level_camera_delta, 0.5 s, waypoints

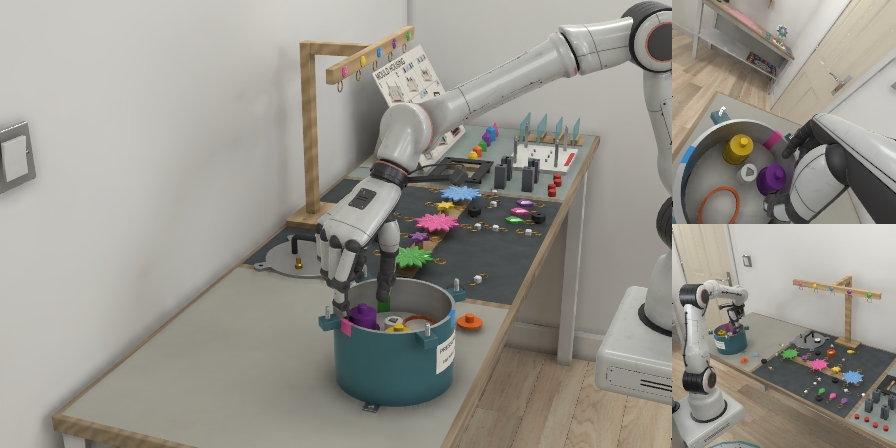R 27 662 1312, -3 100 -4, -70 -5 -71, 45, tips 21 19 177, 22 110 178, 9 62 105, -14 57 93, -30 56 85. Base. Camera 790, -1 37 93, 100 3 0

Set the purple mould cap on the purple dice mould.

R499456530502511497508t500500500i498512500m501500500r500500500l500500500 B500500500
